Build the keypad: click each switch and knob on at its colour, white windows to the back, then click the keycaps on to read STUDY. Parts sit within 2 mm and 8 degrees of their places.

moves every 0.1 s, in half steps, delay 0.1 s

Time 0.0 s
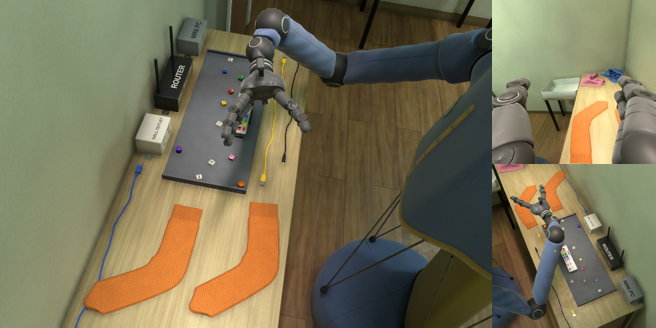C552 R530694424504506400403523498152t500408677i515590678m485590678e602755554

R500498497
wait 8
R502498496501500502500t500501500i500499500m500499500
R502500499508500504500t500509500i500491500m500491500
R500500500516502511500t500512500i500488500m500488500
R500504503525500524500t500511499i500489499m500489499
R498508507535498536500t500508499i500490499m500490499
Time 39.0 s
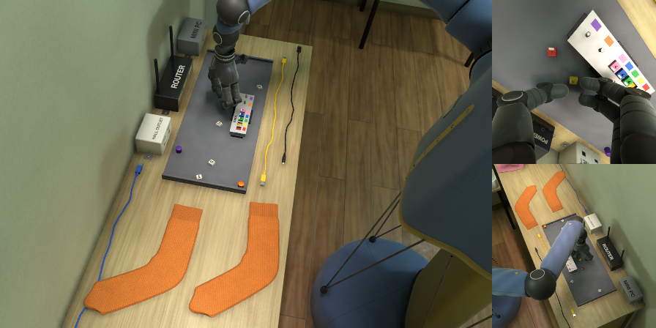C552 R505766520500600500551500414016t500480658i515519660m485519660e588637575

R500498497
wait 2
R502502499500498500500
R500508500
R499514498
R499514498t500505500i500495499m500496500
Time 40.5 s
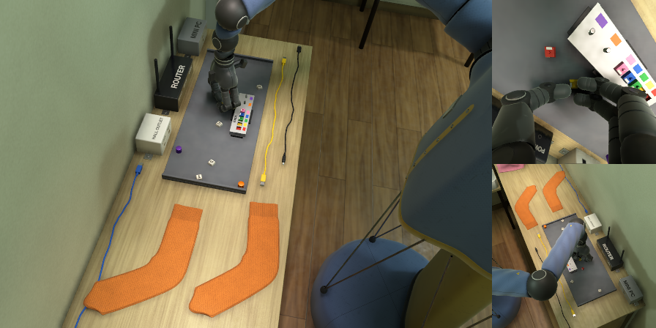C552 R505770520500600500551500414006t500483659i515514660m485509660e587640575

Rt500504500i500497500m500497500
Rt500501500i500499500m500499500
Rt500502499i500497499m500499500
R503492498500498503500t500503498i500497498m500499499
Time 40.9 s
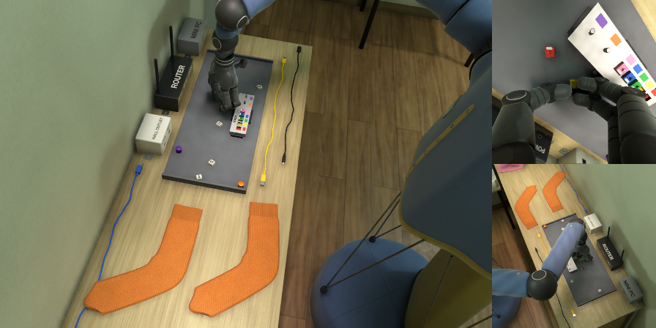C552 R505770520500600500551500414004t500485659i515514661m485508660e587640575

R504482495501496504500t500504498i500496498m500498499
R509464486502490506500e514474505
R517452472503478510500
R527458452504462509500
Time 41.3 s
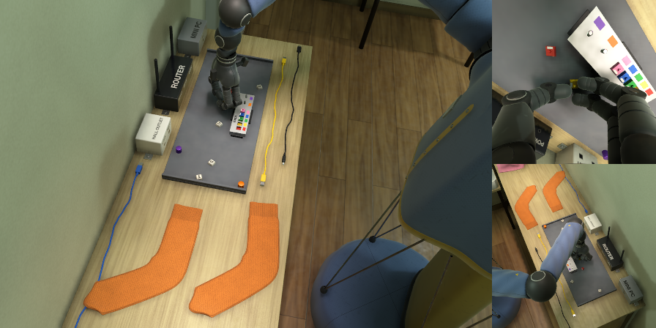C552 R506765518496600501557503418003t500485659i515514661m485507659e591634577

R536472438505450506500
R540488427504440502500
R542496426505438496500e481478472
R538502434504446492500e475482466
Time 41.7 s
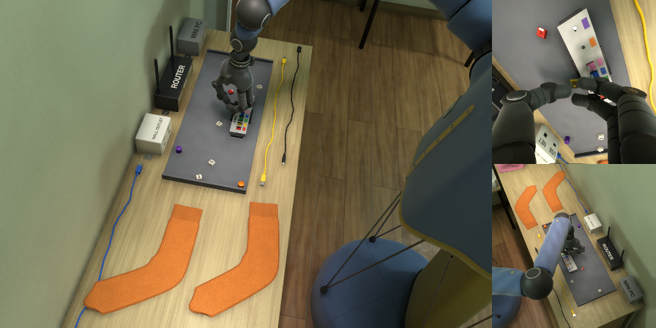C552 R512760507491600501580508441003t500485659i515515661m485507659e590630575

R529506446500456490500e476494471
R518510464499472488500
R508512484497486490500
R504510492
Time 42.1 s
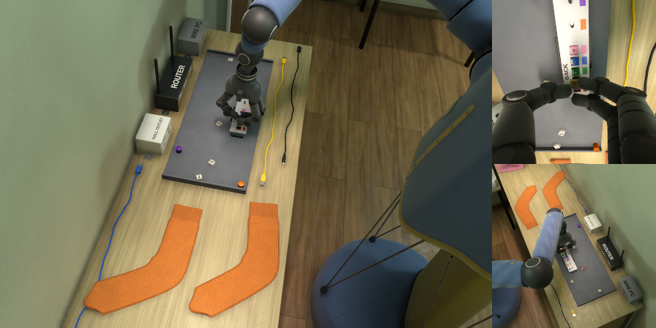C552 R519762495497600501596503471003t500485659i515515661m485507659e585627568

R502506499
hold
R500498497
hold
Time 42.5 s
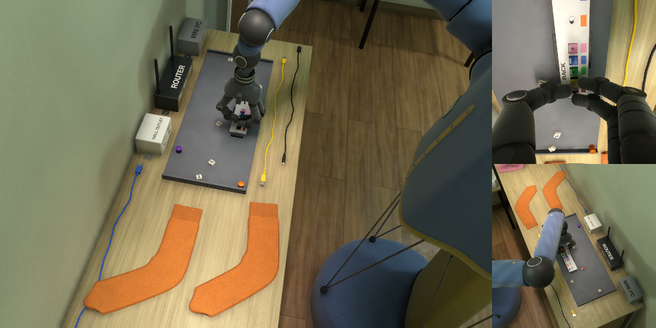C552 R519764495500600500596500473003t500485659i515515661m485507659e584628567

hold
hold
R502502499502498499500
R502504499502496499500
R500506497
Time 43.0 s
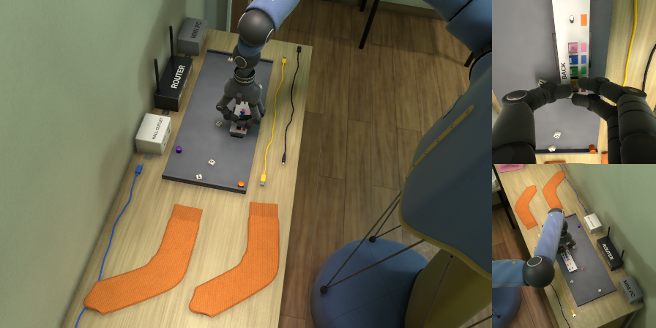C552 R519764495500600500596500473003t500485659i515515661m485507659e584628567

R500508497
R500508497
R502506499
R500504497
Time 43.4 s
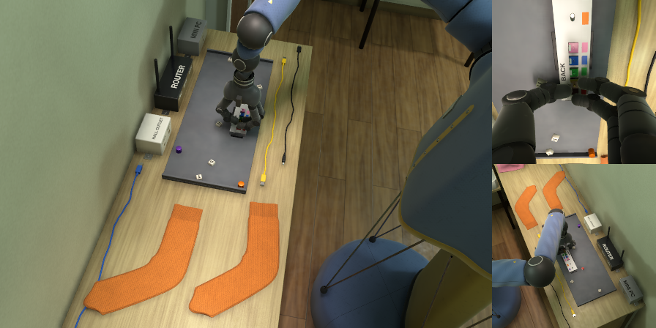C552 R519766495500600500597500475003t500485659i515515661m485507659e583630567

hold
hold
R500504497t500506497i500492496m500497498
R499506498t500511494i500488494m500493496
R499512498t500514492i500485493m500491495
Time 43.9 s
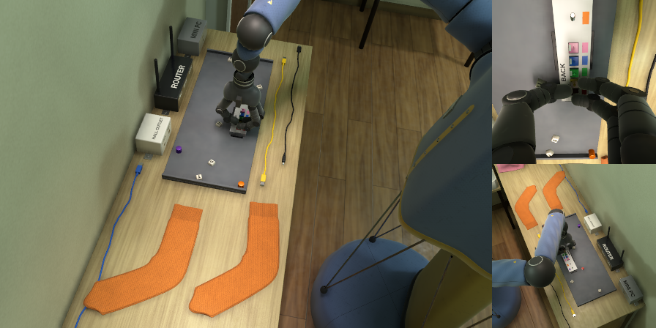C552 R519767495500600500597500475002t500486658i515515660m485506659e583630567

R499518498m500494497
R500522497t500513492i500485493
R502528499i500485494
hold
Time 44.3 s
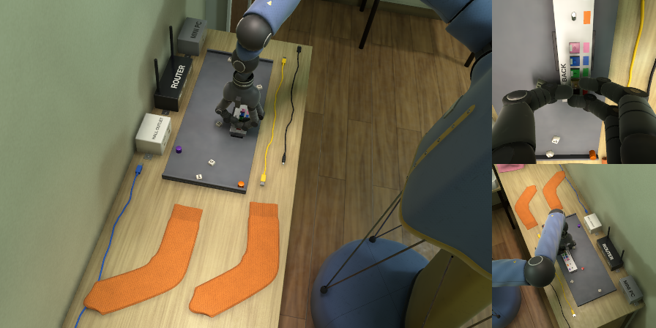C552 R519767495500600501597500474000t500487657i515517659m485500655e582631566

hold
R505516496t500509496i500488497m500499499
R505508496t500503499i500495500m500499500
R505500496t500499500i500501500m500501500
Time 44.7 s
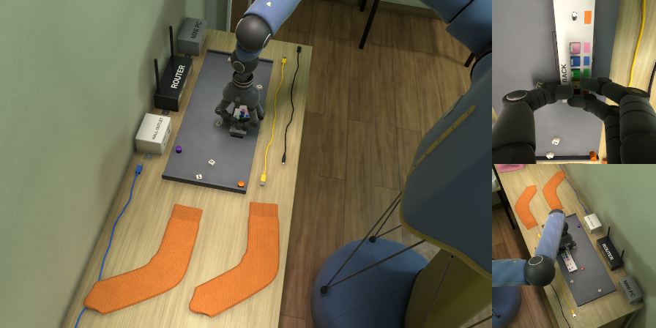C552 R519768495500600501597500474000t500487656i515517658m485500655e582631566

R505494496t500498500i500502500m500502500
R505492496t500497500i500504500m500504500
Ri500502500
Rt500498501i500499501m500512503
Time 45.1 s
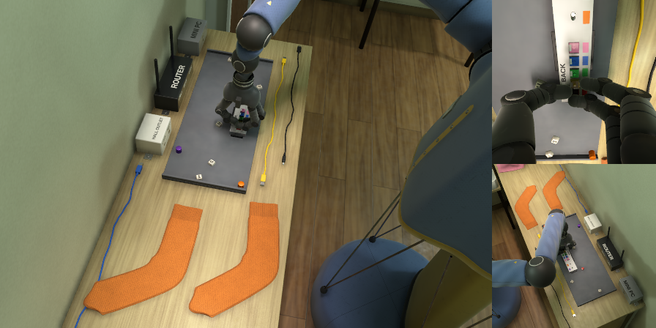C552 R519767495500600500597500475004t500485657i515519659m485502655e583630567

Rt500498501i500497501m500512504
Rt500496501i500500501m500513503
R499492498500500503500t500495501i500502501m500509502
R496482495500498507500e508486504
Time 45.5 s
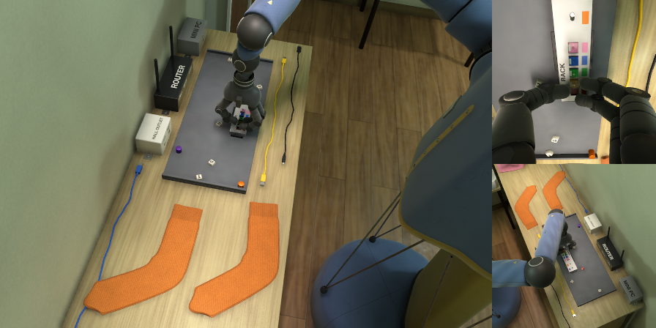C552 R519767495500600500597500475011t500482658i515518660m485514659e583630567

R486464488502490513500m500503501
R472452476503482518500
R446458461503470520500
R423470448506456521500
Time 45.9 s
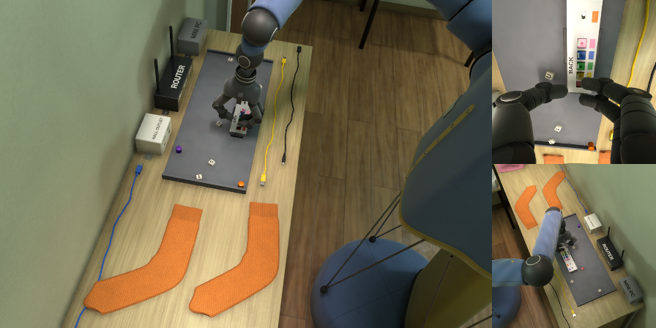C552 R516760493491600501598509481019t500478658i515520660m485520660e585625566

R407484440508450514500e455488434
R398494434510446507500
R398504434510446497500
R403512438510448490500
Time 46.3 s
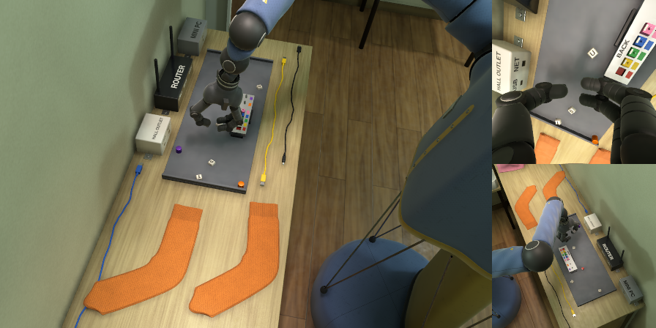C552 R496756480481598501597518518019t500478658i515520660m485520660e576622552

R415522446506454485500
R431528454503462480500
R454522472501476482500
R478512484499490486500
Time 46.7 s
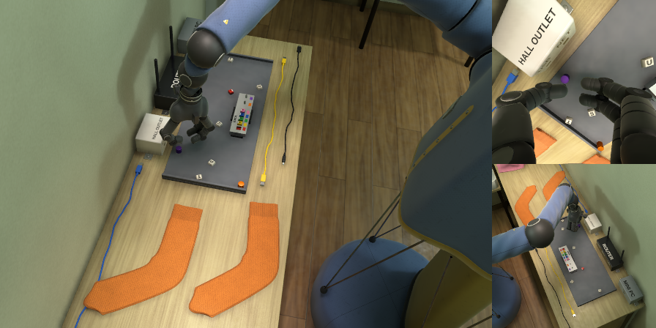C552 R478761469493600501586506551019t500478658i515520660m485520660e562626529

R495504494500496493500
R500500497
hold
hold
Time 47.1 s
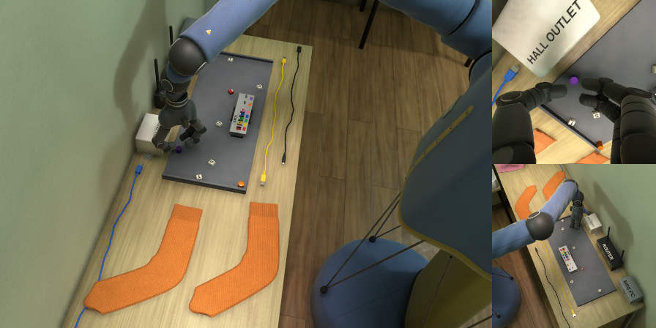C552 R475763467500600500583500556019t500478658i515520660m485520660e558629522

hold
R502506496e495506494
R502512496e494510492
R502518496
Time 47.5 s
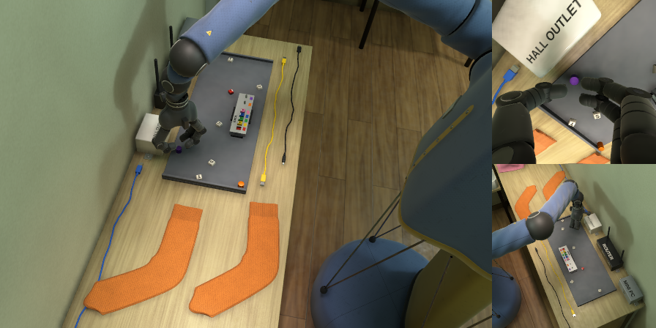C552 R475765467500600500583500555019t500478658i515520660m485520660e558629522

R503522498t500505500i500496500m500496500
R502520499t500506500i500495500m500495500
R502512499i500495500m500495500
Rt500504500i500495500m500495500
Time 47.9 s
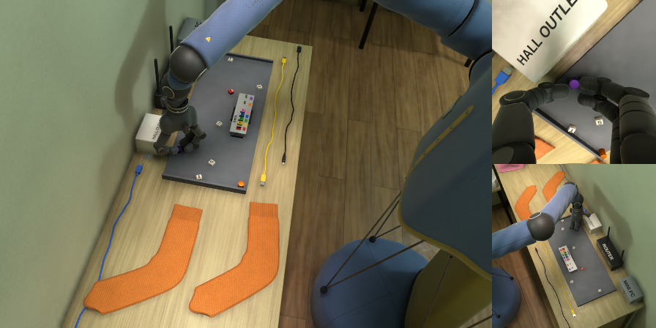C552 R475769467500600500583500555010t500483659i515516660m485516660e557632522

R502500499t500498500i500499500m500495500
Ri500500499m500495500
Rm500495500
R500500497t500501500i500499500m500498500
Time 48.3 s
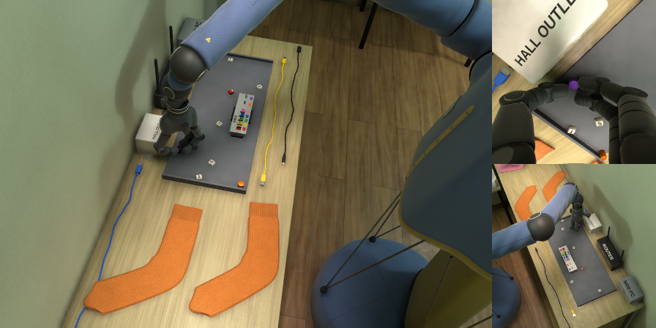C552 R475769467500600500583500555009t500482659i515515660m485511660e557632522

Rt500503499i500498500m500500499
Rt500504498i500497499m500500499
hold
R503498498i500496499m500499500
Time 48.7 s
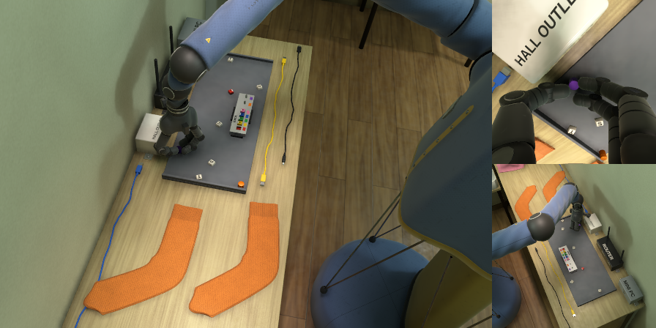C552 R475769467500600500583500555007t500483658i515516660m485509659e557632522

R507490502500502507500
R516478511502504516500t500503499
R532460533502508523500
R552446553502514529500
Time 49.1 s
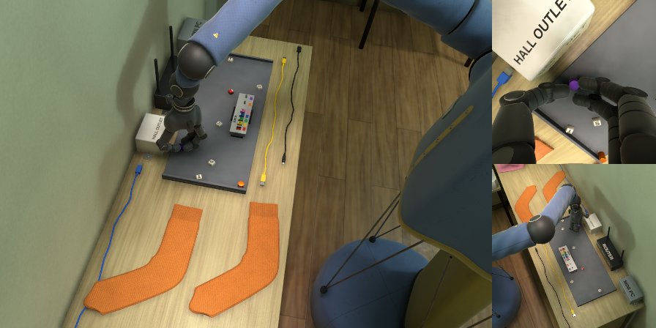C552 R477767469492600501584506554007t500483658i515516661m485508659e559630526

R571452574499518528500e575454616
R582466589498522527500
R584482592496522521500
R587492595496522511500
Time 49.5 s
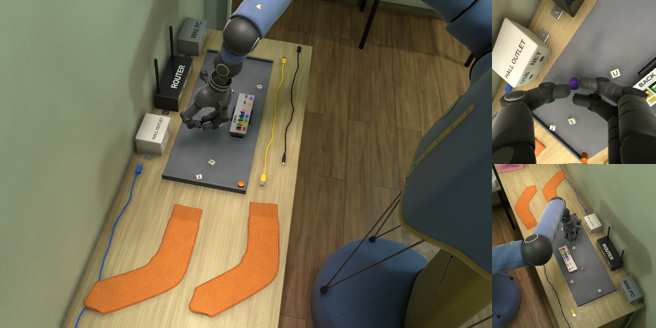C552 R492758486471596503588525541006t500483659i515516661m485508659e575620550

R584500595493524500500e578500594
R583502593491524492500
R581502592492522483500t500503499i500495498m500499500
R578504594494522475500e562504559
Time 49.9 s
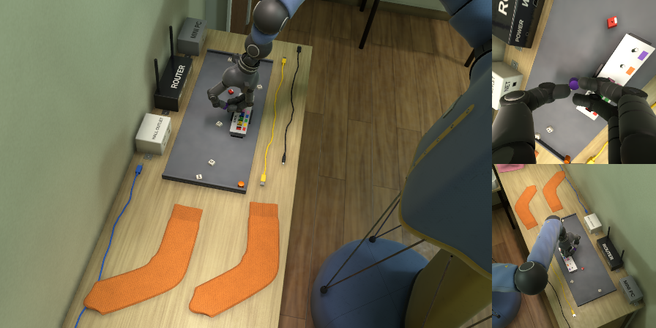C552 R513758510474597503594525521006t500483659i515516661m485508659e598619577

R566506581494520469500e540504537
R551504562494516469500e522504519
R534504539497510472500
R514502519499506478500
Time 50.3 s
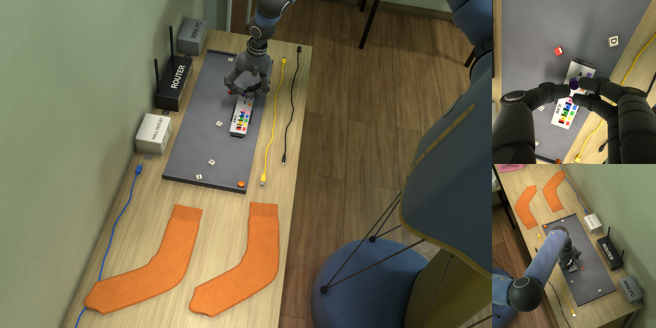C552 R525760524494600500599506509006t500483659i515515661m485507659e605619583

R504500505499502486500
hold
hold
R500498497
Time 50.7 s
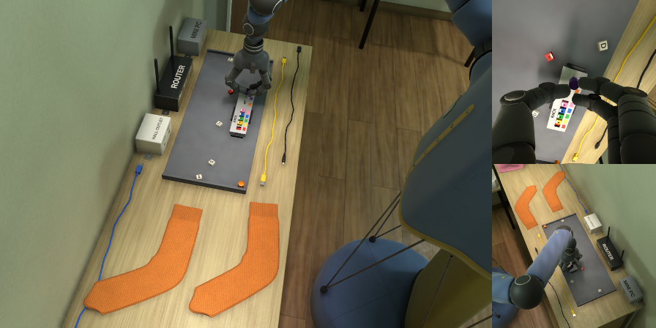C552 R526760525500600499600500508006t500483659i515515661m485507659e603620581

R500498497
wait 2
R499500498
R499504498503500500500
R500508497
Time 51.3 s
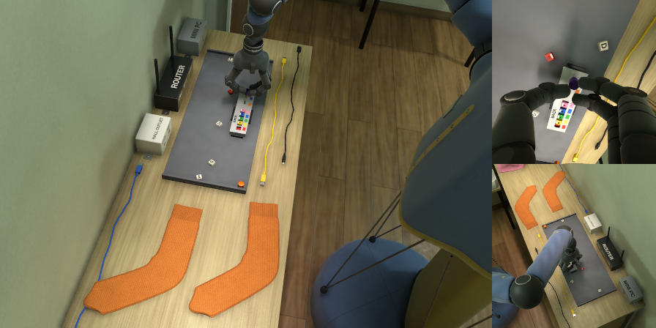C552 R525761525500600500600500508006t500483659i515515661m485507659e603620581

R500508497
R500508497
R500508497
R500508497i500494497
